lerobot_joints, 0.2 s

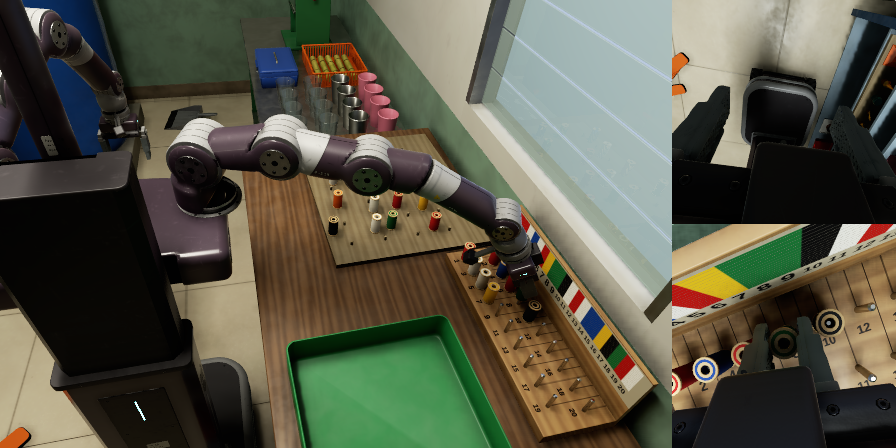R joints 111 77 6 32 8 36 -15, -172 -835 90, -10 -49 -87, -98 20 0, 25. L joints -17 55 9 81 0 36 17, 514 51 55, 0 0 -100, 0 -100 0, 94. Torso joints 772. Base. Camera -704 -254 862, 70 -19 -68, -22 -97 5
{"right_j1.pos": 111.3, "right_j2.pos": 76.8, "right_j3.pos": 6.0, "right_j4.pos": 32.4, "right_j5.pos": 8.4, "right_j6.pos": 35.6, "right_j7.pos": -15.3, "right_grip.pos": 27, "left_j1.pos": -16.8, "left_j2.pos": 54.9, "left_j3.pos": 8.7, "left_j4.pos": 80.6, "left_j5.pos": 0.0, "left_j6.pos": 35.8, "left_j7.pos": 16.7, "left_grip.pos": 100, "t1.pos": 772.5, "forward.pos": 0.0, "left.pos": 0.0, "turn_left.pos": 0.0}

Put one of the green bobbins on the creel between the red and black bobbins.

{"right_j1.pos": 111.3, "right_j2.pos": 79.3, "right_j3.pos": 5.5, "right_j4.pos": 31.0, "right_j5.pos": 8.6, "right_j6.pos": 35.1, "right_j7.pos": -15.5, "right_grip.pos": 22, "left_j1.pos": -16.8, "left_j2.pos": 54.9, "left_j3.pos": 8.7, "left_j4.pos": 80.6, "left_j5.pos": 0.0, "left_j6.pos": 35.8, "left_j7.pos": 16.7, "left_grip.pos": 100, "t1.pos": 772.5, "forward.pos": 0.0, "left.pos": 0.0, "turn_left.pos": 0.0}
